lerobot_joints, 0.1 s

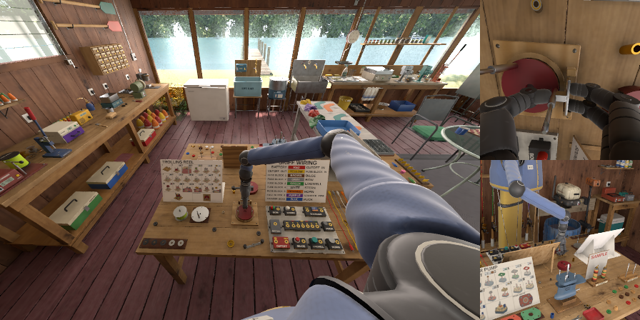R joints 73 43 -104 89 -65 -9 158, 728 -308 32, -6 3 -100, 92 -39 -6, 24, tips 0 -24 159, 15 22 159, -15 22 159. Torso joints 922. Base. Camera 138 -40 936, 72 -28 -64, -37 -93 0
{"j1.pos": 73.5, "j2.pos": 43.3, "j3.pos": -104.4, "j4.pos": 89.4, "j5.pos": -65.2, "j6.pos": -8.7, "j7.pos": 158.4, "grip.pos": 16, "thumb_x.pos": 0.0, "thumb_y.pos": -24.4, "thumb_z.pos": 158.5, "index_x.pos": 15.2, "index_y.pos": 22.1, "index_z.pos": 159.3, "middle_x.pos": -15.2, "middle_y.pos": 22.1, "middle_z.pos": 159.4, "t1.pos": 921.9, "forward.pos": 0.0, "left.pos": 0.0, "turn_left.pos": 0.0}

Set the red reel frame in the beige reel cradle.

{"j1.pos": 73.2, "j2.pos": 43.2, "j3.pos": -104.4, "j4.pos": 89.0, "j5.pos": -65.0, "j6.pos": -8.7, "j7.pos": 158.2, "grip.pos": 6, "thumb_x.pos": 0.0, "thumb_y.pos": -8.6, "thumb_z.pos": 150.4, "index_x.pos": 15.2, "index_y.pos": 10.0, "index_z.pos": 154.2, "middle_x.pos": -15.2, "middle_y.pos": 8.8, "middle_z.pos": 154.0, "t1.pos": 921.9, "forward.pos": 0.0, "left.pos": 0.0, "turn_left.pos": 0.0}
